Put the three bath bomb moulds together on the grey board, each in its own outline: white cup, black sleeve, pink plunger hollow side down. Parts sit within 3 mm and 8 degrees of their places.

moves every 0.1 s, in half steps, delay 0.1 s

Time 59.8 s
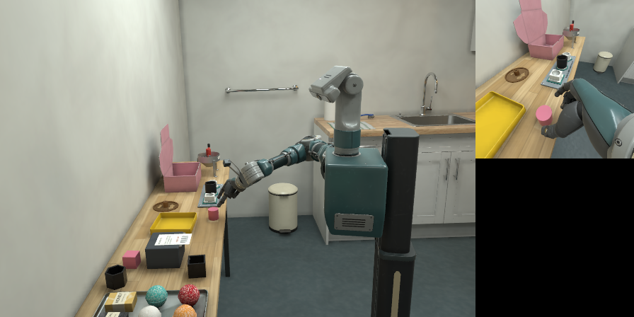C516 R478647628439579498495499600048t515503625i515590626m506543574r490540566l478539559e578599648

R493512498t500503500i499496500
R485528497
R479538497t500503500i500496500
R477538498t500503500i500496500
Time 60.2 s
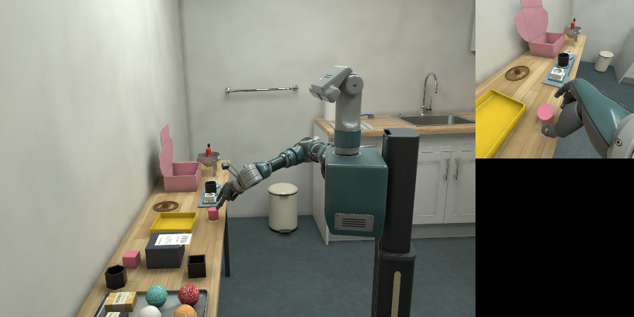C516 R476651628439579497495500600044t515506625i515587626m506543574r490540566l478539559e576601648

R477534498t500503500i500496500
R481528495i500496500
R486520496t500503500i500496500
R490512498i500495500
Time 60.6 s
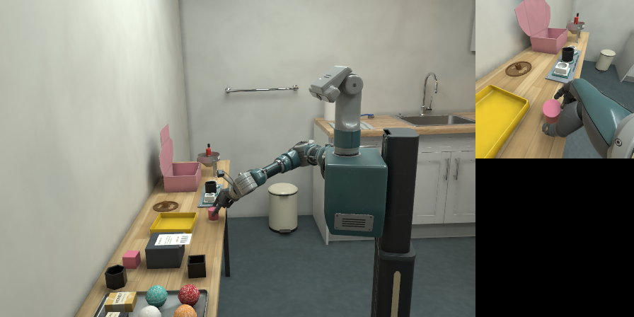C516 R471658628439579497495500600039t515509625i515582626m506543574r490540566l478539559e571604647

Rt500503500i500495500
Rt500503500i500495500
Rt500503500i500494500
Rt500504500i500494500
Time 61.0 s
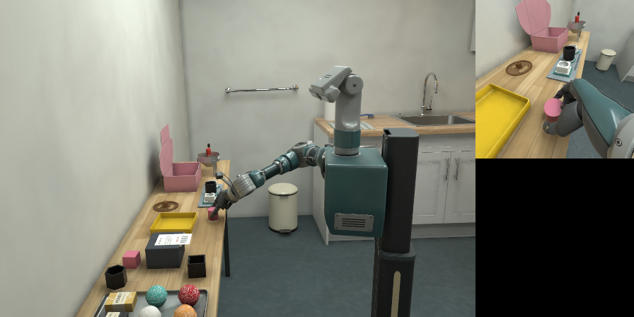C516 R470659628439579497495500600033t515512625i515576626m506543574r490540566l478539559e570605646

Rt500504500i500494500
Rt500504500i500494500
Rt500505500i500494500
Rt501503499i501495499
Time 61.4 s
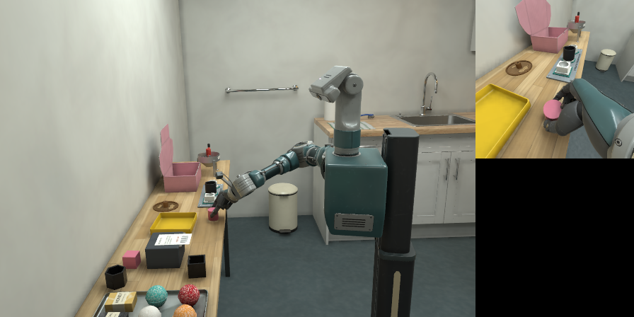C516 R470659628439579497495500600027t515515625i515571626m506543574r490540566l478539559e570605646

Rt501510498i502490497m500500498r500500498l501500499
Rt501517497i502484495m500500497r500500497l501500497
Rt501519497i502483495m500500497
Rm500500497r500500497
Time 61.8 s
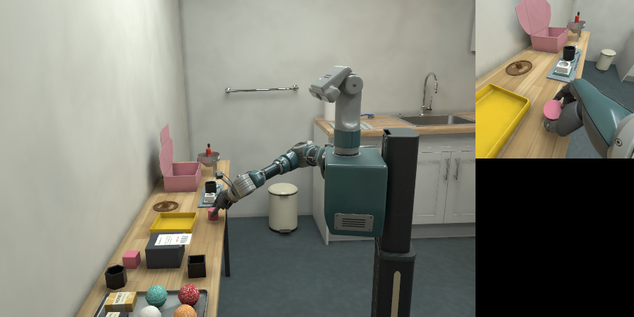C516 R470659628439579497495500600025t515516624i515569625m506543572r490540564l479539557e570605646

R502494499t501511499i501490498m500500497r500500497l501500498
R501476502t501508499i500493499m500500497l501501498
R500454510m500500497r500500497l500500498
R498440538498502501500m500500497l500500498
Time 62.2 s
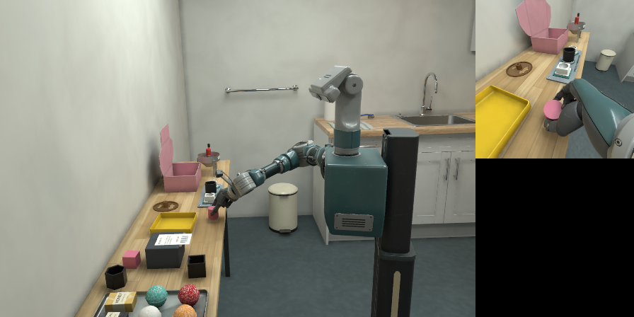C516 R470656629439579497495500600025t515516624i515570625m507543569r490540561l479540555e570605646

R495440569500504500500m500500497r500501497l500500498
R491448593500504500500t501509499i502490498m500500497l500501498e529472507
R490460601500506500500t501511499i502489498m500501498e522474505
R490466607500508500500t501513498i502487497m500501498r500501499l500501499
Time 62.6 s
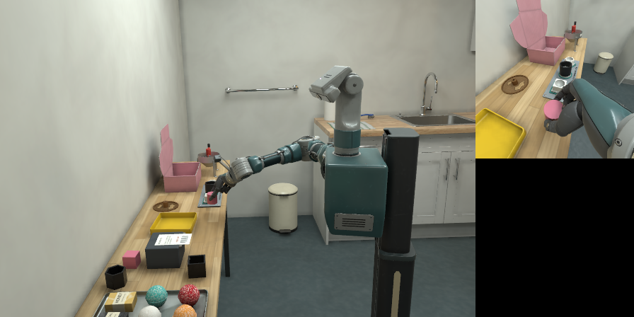C516 R468645644439579498498500600025t515516624i515570626m507543565r490541558l479540552e575600648

R491472609500508500500t501511499i501489498l500501499
R491474609501508502500t501513498i501487497m500501499r499501499
R491474609501508502500t501515498i502486496r499501499
R491476609501508502500t502516497i503484495
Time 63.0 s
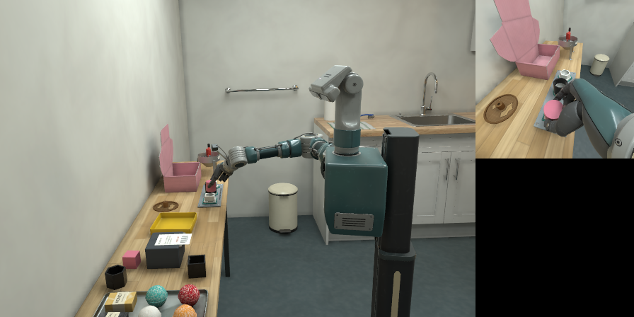C516 R466640668439579502503500600026t515517624i514569626m507545563r490542557l478542551e578597648

R491480606502506499500t502518497i503483495r500501499
R492486594502506499500
R492494579e472498497
R496508552501502502500
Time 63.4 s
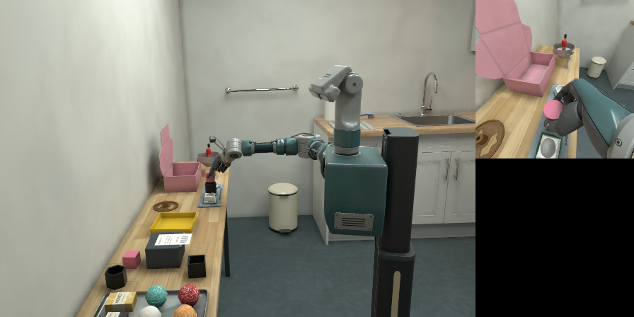C516 R463637691440580504507500600025t515517624i515569625m507545563r490543556l478542551e573597648

R499516524
R502514506t501516498i502486497
Rt501510499i501491498
Rt501508499i501493499
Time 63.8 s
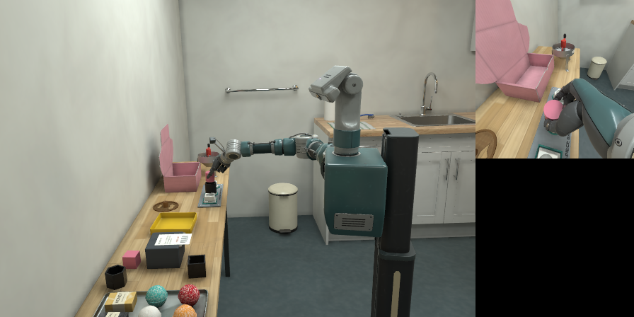C516 R463640695439579505508500600025t515517624i515569625m507545563r490543556l478542551e572597648

Ri501492498
hold
R500500500
R498502501
R500504503502500499500
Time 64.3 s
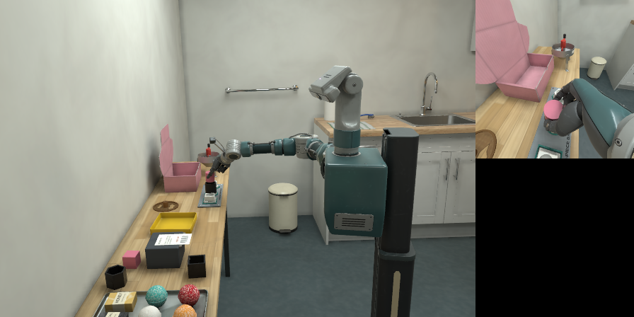C516 R463640695439579505508500600026t515516624i515569625m507545563r490543556l478542551e572597648

R500504500
R502506499
R502508499
R502508499
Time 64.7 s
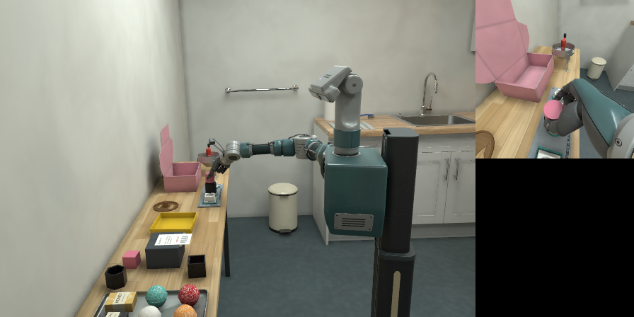C516 R462642696440580505508499600026t515516624i515569625m507545563r490543556l478542551e571598648

R500508497
R502508496
R502510496
R503510497
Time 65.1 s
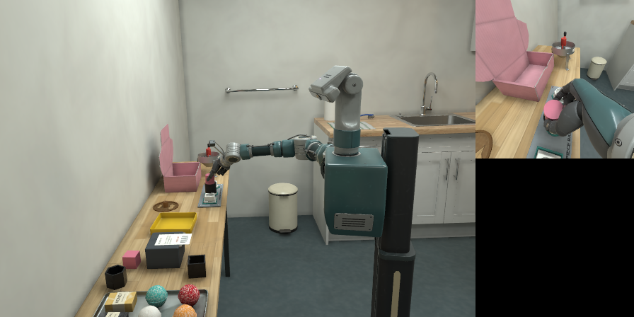C516 R462644696440580506508499600026t515516624i515570625m507545563r490543556l478542551e571598647

R500510497
R500508497
R502508496
R503508497
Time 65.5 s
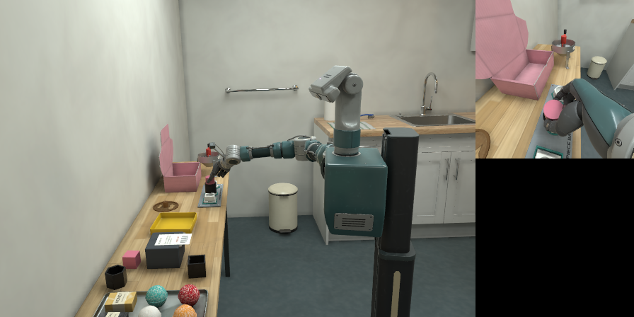C516 R462646696440580505508499600026t515516624i515570625m507545563r490543556l478542551e571599647

R503508497
R500508497
R500506497
R502508496t501509499i500491499r500500501
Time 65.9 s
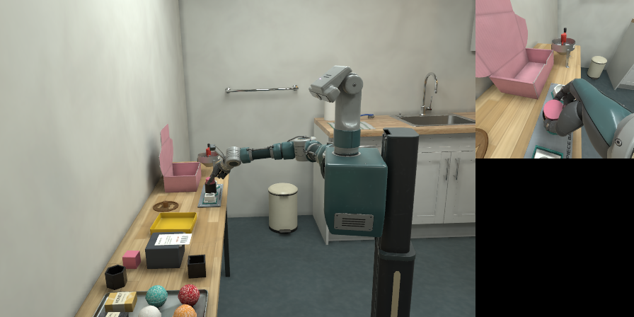C516 R462648696439579506508499600026t515516624i515570625m507545563r490543556l478542551e571600647

R502510496499500498500t501511499i500489498
R500498497499500498500t502514498i501487497r500501500
hold
hold
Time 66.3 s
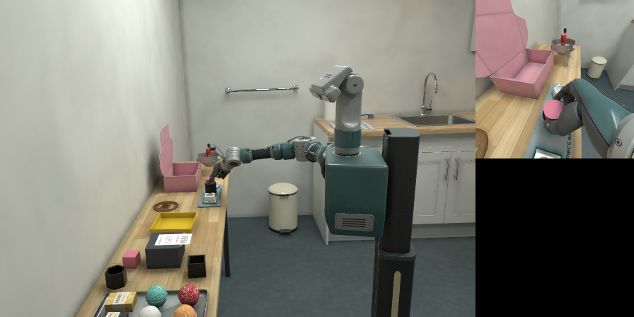C516 R462648696440580506508499600025t515517624i515569625m507545563r490543556l478542551e570600647

hold
hold
hold
R503498495t501515497i502485496
R505498496t501517497i502483496
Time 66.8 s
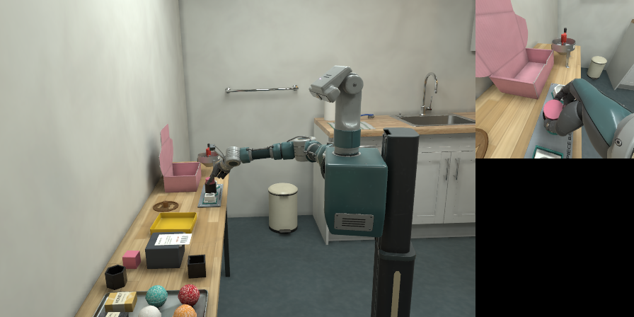C516 R462648696440580506508499600025t515517624i515569625m507545563r490543556l478542551e570600647

R505498496i502482495
R505498496
Rt502515498i502484496
Rt502517497i503482495
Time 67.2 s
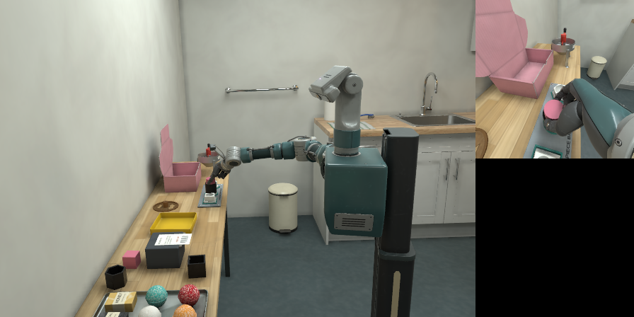C516 R463648696440580506508499600025t515517624i515569625m507545563r490543556l478542551e571600647

hold
Rt501514497i502485496
Rt501509499i501490498r500500499
Rt500505500i500494499
R502500496t500502500i500498500r499500500
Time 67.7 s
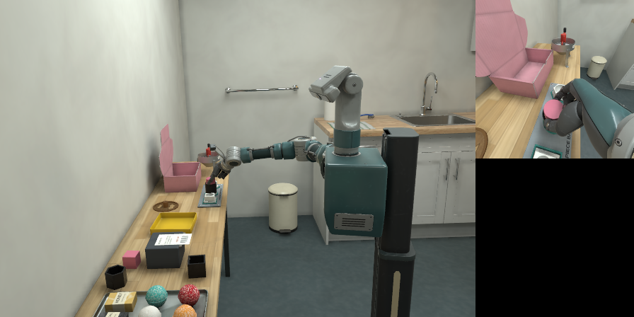C516 R463648696440580505508499600025t515517624i516570625m507545563r490543556l478542551e571600647

Rt500501500i500501500r500500501
Rt500499500
Rt500498500i500501500
Rt500497500i500501500
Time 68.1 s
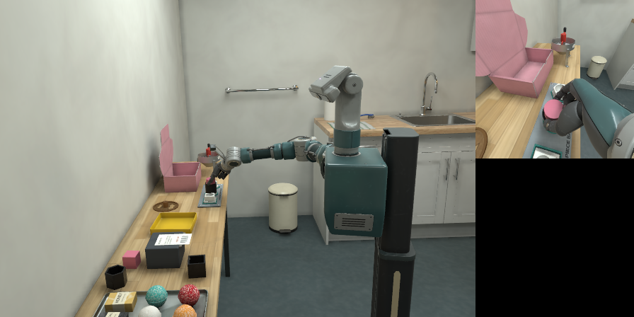C516 R463648696440580505508499600027t515516624i516572626m507545563r490543557l478542551e571600647

R503492497t500495500i500507500m500499502r500499501l500499501
R506474495t500490500i500514500m500499505r500498504l500499504
R511456485t500487500i500517500m500498507r500500504l500499503
R516450456t500485500i500517500m500499507r500500504l501499505
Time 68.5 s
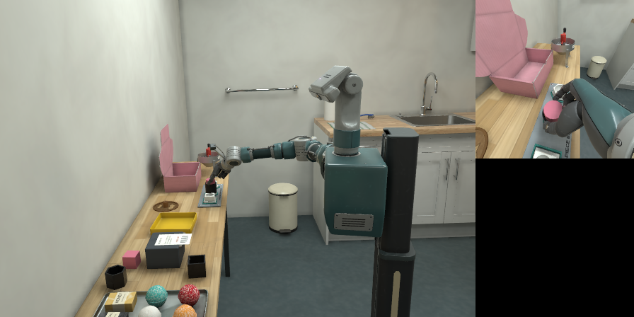C516 R463646696440580505508499600036t515511625i516579626m507544565r490542558l478541553e572599647

R519454425t500491500m500500506r500500503l501499504
R514466400t500496500l501499504
R513480390r500500502
R511492385t500501500m500500501r500500502
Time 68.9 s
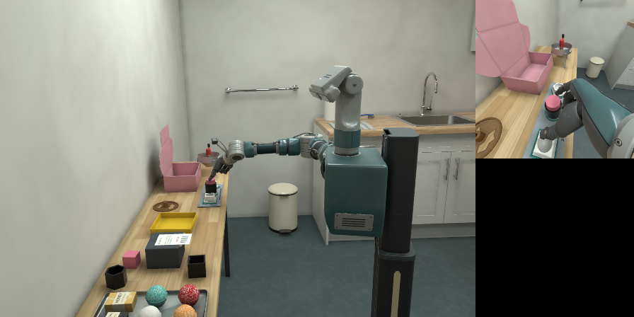C516 R466637682440580506508499600058t515497625i515596626m507543573r490542563l479539558e577597648

R513498383l500500501e500498500
R509500386r500499501e489498499
R509500394
R508500416r500499501
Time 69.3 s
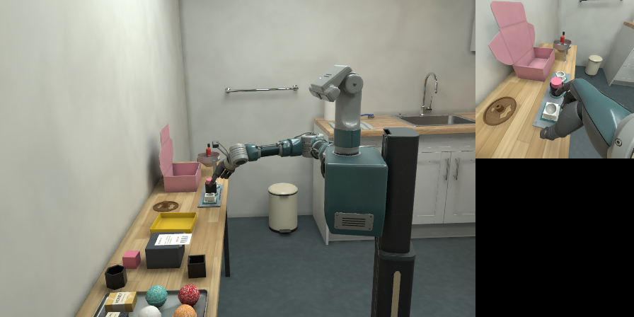C516 R469636659440580506508499600057t515498625i516596626m507543574r490542565l479539559e578596648

R507500440
R505498468
hold
hold
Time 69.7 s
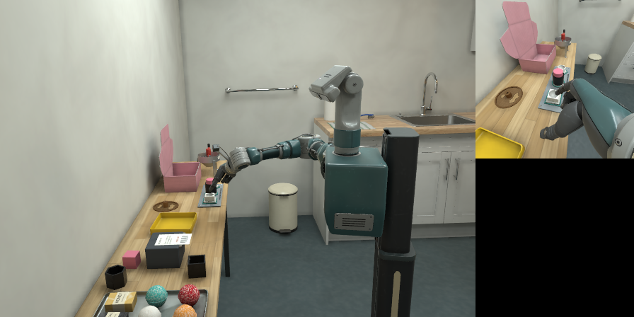C516 R470636646440580506508499600057t515498625i516596626m507543574r490541566l479539560e575598648

hold
B500503500
B498511500
B497523500
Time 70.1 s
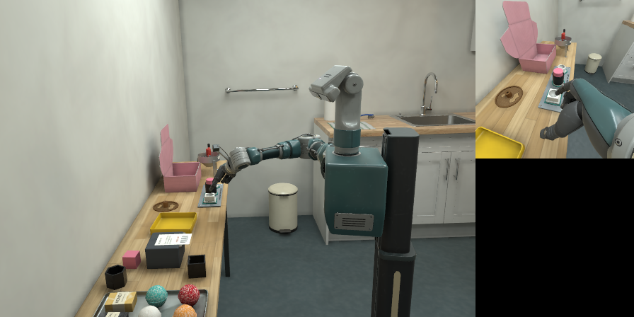C516 R470637645440580505508499600057t515498625i516596626m507543574r490541566l479539560e575598647

R501496492 B495536500
B494547500
B492555501
B491561501
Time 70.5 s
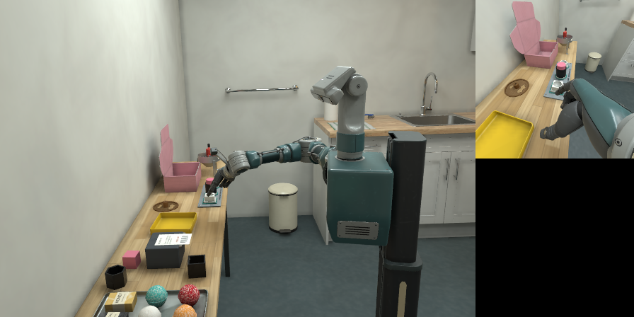C516 R468636626440580505508499600057t515498625i516596626m507543574r490541566l479539560e573598628

B490565501
B491567500
B491566500
B491563500
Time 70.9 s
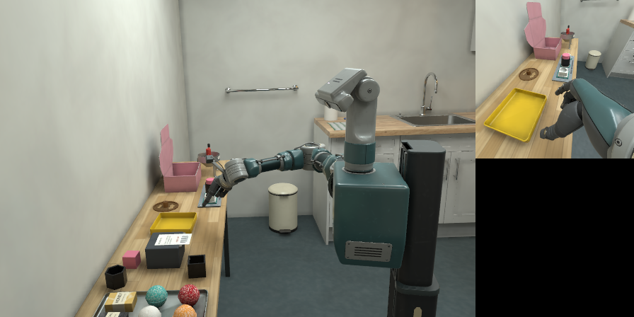C516 R466636602440580505508499600057t515498625i516596626m507543574r490541566l479539560e571598607

B492557500
B493549500
B495539500
B496528501
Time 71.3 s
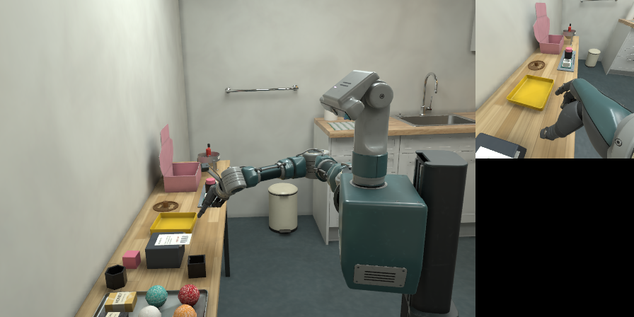C516 R464636578440580505508499600057t515498625i516596626m507543574r490541566l479539560e569598583

B498516500
hold
hold
hold
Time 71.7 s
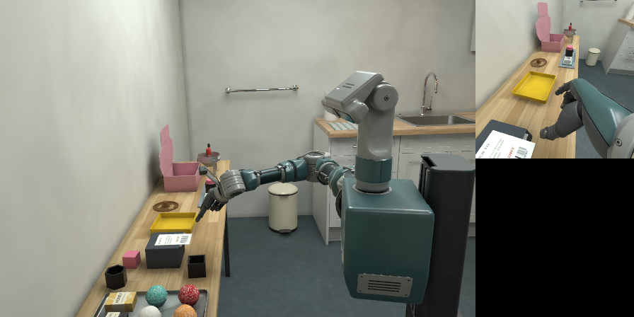C516 R464636573440580505508499600057t515498625i516596626m507543574r490541566l479539560e568598574

hold
hold
hold
hold
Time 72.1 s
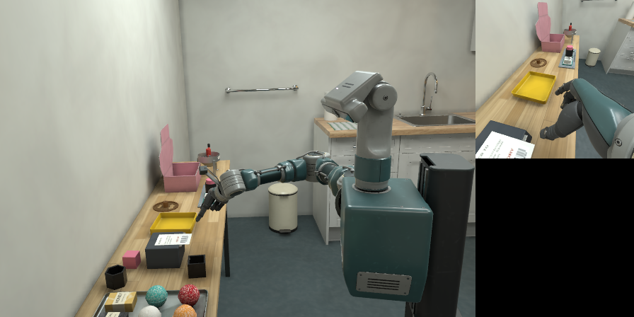C516 R463636573440580505508499600057t515498625i516596626m507543574r490541566l479539560e568598575

hold
R505502475500498500500
R511504447500496500500
R515508418500494503500
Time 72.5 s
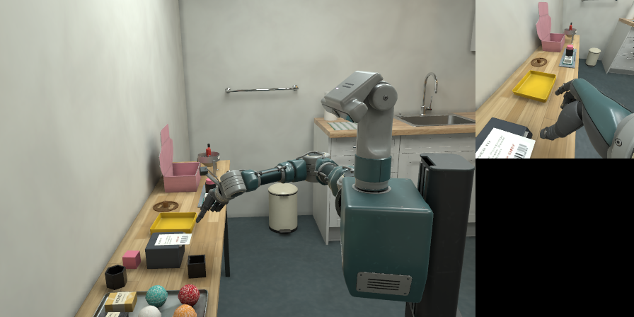C516 R464637570440580505507499600057t515498625i516596626m507543574r490541566l479539560e568598575

R518512402500492503500
R519514394500490503500
R519514394498490501500e468514493
R519514394498490501500e461514491
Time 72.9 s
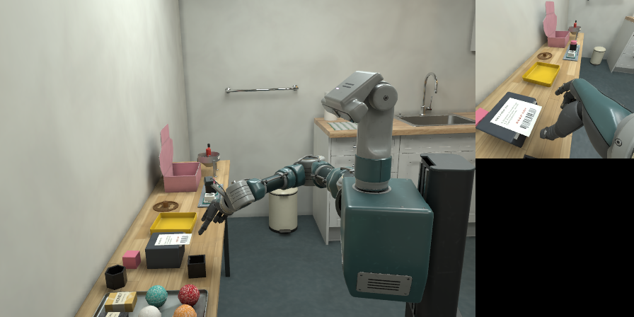C516 R468640547438578500500500600057t515498625i516596626m507543574r490541566l479539560e562601573

R518516397498490501500e456516487
R515518408498490501500
R510520421
R505522447500496500500
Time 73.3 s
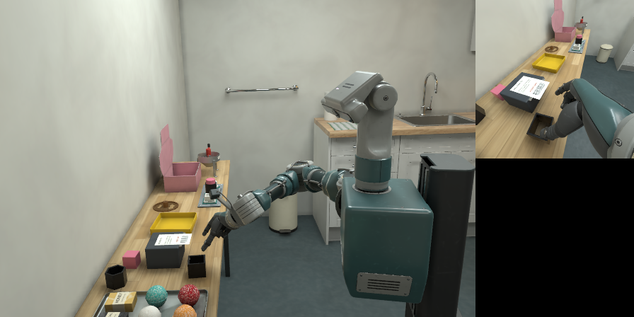C516 R471643530437578496494500600057t515498625i516596626m507543574r490541566l479539560e554604571

R500520469
R500512487
hold
hold
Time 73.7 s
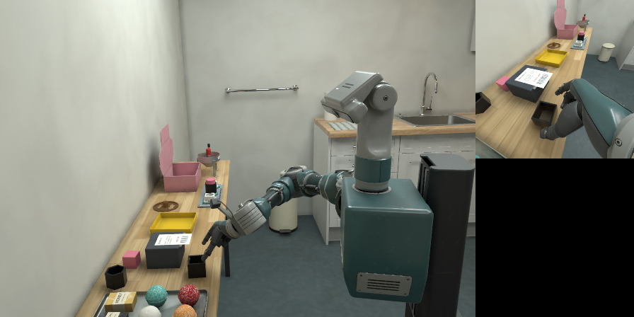C516 R471646524437578495493500600057t515498625i516596626m507543574r490541566l479539560e549608568

R494512499t500501500i499499500
R484524500t500504500i499497500
R479534499
R479536499t500503500i500497500
R480534498t500503500i500498500
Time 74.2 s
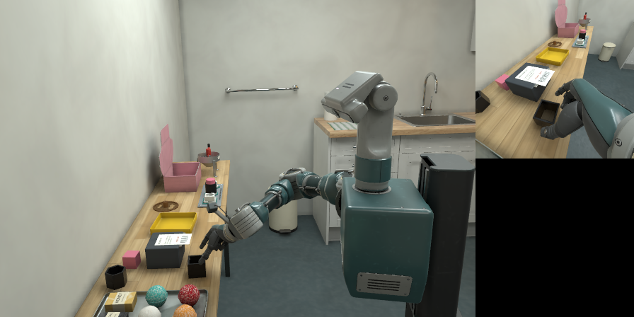C516 R468650524437578495493500600052t515501625i515593626m507543574r490541566l479539560e548610567

R482526497t500503500i500498500
R487518497t500503500i500498500
R490512498t500503500
Rt500503500i500498500
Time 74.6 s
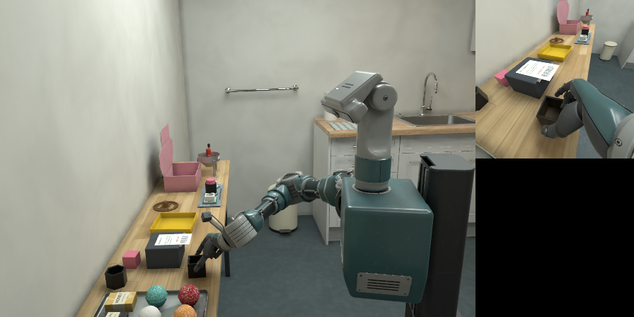C516 R464657524437578495493500600047t515505625i515590626m507543574r490541566l479539560e546614565

Rt500503500
Rt500503500i500498500
Rt500503500i500498500
Rt500503500
Rt500503500i500498500
hold
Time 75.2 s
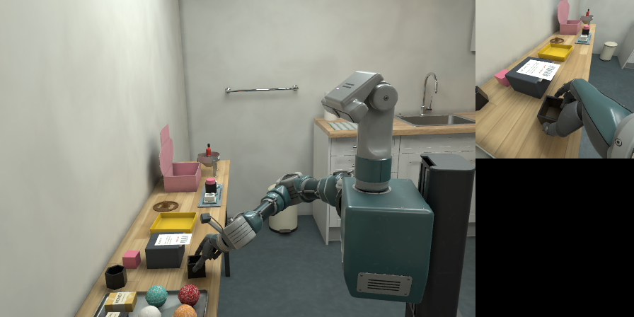C516 R463657524437578495493500600040t515510625i515587626m506543574r490541566l479539560e545614565

Rt500503500i500498500
Ri500498500
Rt500503500
Rt500503500i500497500
hold
Rt500498500
Ri500497500
Ri500496500
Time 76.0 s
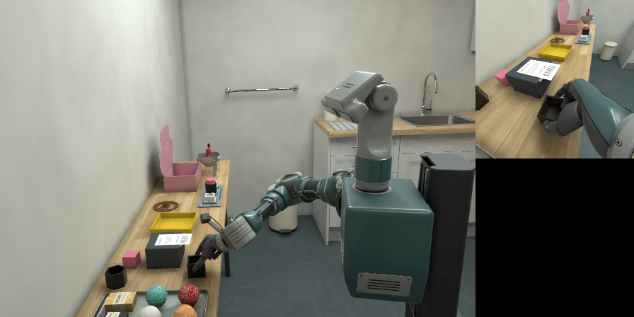C516 R463657524437578495493500600035t515513625i515583626m506543574r490541566l479539560e545614565

hold
Rt500503499
Rt501510499i501492499m500500498r500500498l500500498
Rt501517498i502486498m500500497r500500497l501500497
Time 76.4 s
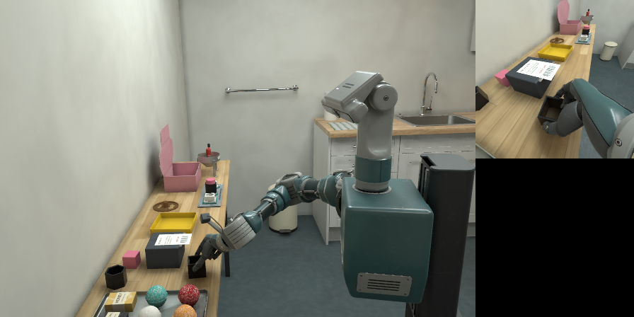C516 R463657524437578495493500600035t515512625i515580626m506543574r490541566l479539560e545614565

Rt501517498i502485497m500500497
Rt501519497i502482497m500500497r500500497l501501497
R503488497t501519497m500500497r500500497e501488504
R503466497i501483497m500500497l500500498e501480507
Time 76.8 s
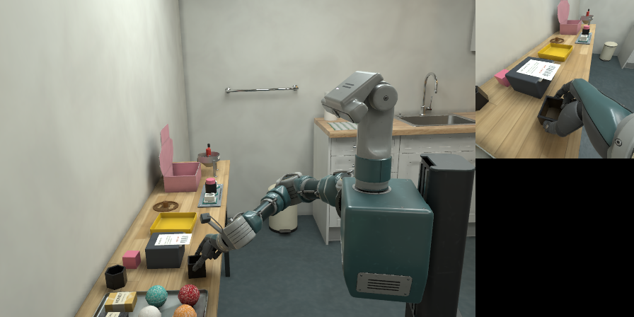C516 R463657524437578495493500600032t515514624i516578625m506544571r490541562l479539556e545614565

R509436498m500500497r500500497l500500498e503470510
R517414496
R526406497m500500497r500501497l500501498
R530414496
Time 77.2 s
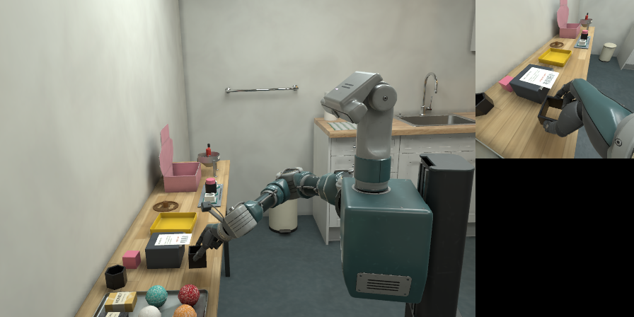C516 R465646524437578495493500600032t515514624i515578625m506544567r491540559l479540554e545608567

R529430497m500500497r499501498l500501498
R522448498
R514470499
Rm500501499r500502499l500501499
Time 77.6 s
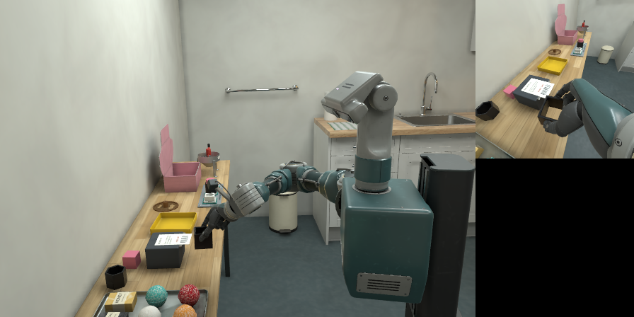C516 R471630524437578495493500600032t515514624i515578625m506544564r490541557l478541552e547603569

hold
R500498497
hold
B501498500
B502493500
